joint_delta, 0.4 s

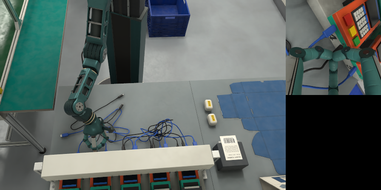R joints -6 24 61 37 -85 24, 580 152 49, 56 28 -78, 74 -60 31, 1, tips 0 -10 137, 5 3 134, -9 5 137. Torso joints 752. Base. Camera 838 428 1086, -50 -15 -85, -35 94 4

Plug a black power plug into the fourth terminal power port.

R497507493500505501499t500509494i493496495m511493491 B500500500
